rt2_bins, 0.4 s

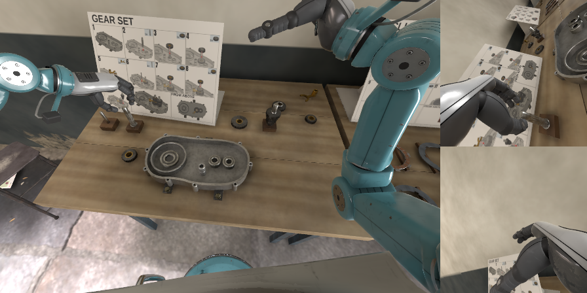R 504 -109 366, 27 95 -17, 94 -22 27, 96, tips 15 -12 123, 24 105 124, 6 106 125. L 599 234 114, 29 -7 -95, -47 86 -20, 35, tips 15 -20 124, 24 -69 126, 6 -71 125. Base. Head -6 55. Camera 161 -8 478, 57 -6 -82, -11 -99 0

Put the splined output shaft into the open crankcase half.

0 128 128 128 128 128 128 0 128 128 128 128 128 128 128 128 128 129 129 116 128 128 128 189 128 126 127 128 132 127 128 129 127 128 128 128 128 128
